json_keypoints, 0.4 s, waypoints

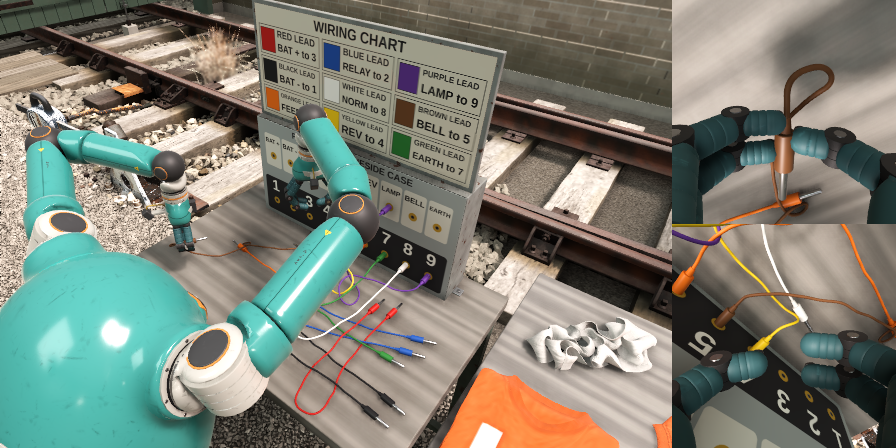R 564 19 1026, 2 3 -100, -74 67 0, 21, tips 0 -20 130, 12 19 131, -12 19 131. L 345 261 915, -1 0 -100, 57 82 -1, 4, tips 0 12 128, 12 -7 129, -12 -11 131. Base. Camera -146 -602 1705, 63 48 -62, 62 -79 1
{"right": {"points": [561.1, 15.2, 1145.5, 579.1, 5.0, 1025.5, 548.4, 32.5, 1025.6], "thumb": [0.0, -19.6, 129.7], "index": [11.5, 18.5, 130.6], "middle": [-11.5, 18.9, 130.7]}, "left": {"points": [346.0, 261.5, 1035.0, 351.4, 271.5, 914.9, 337.7, 251.5, 915.1], "thumb": [0.0, 12.5, 128.4], "index": [11.5, -7.0, 129.4], "middle": [-11.5, -10.7, 130.8]}, "base": [0.0, 0.0, 0.000]}

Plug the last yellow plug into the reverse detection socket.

{"right": {"points": [562.3, 74.0, 1071.2, 581.8, 69.7, 951.0, 541.9, 80.1, 951.3], "thumb": [0.0, -20.3, 129.4], "index": [11.5, 19.1, 130.3], "middle": [-11.5, 18.8, 130.8]}, "left": {"points": [343.3, 248.9, 985.3, 347.0, 256.5, 865.1, 335.6, 240.2, 865.4], "thumb": [0.0, -10.6, 110.1], "index": [11.5, 11.9, 116.1], "middle": [-11.5, 11.0, 116.3]}}
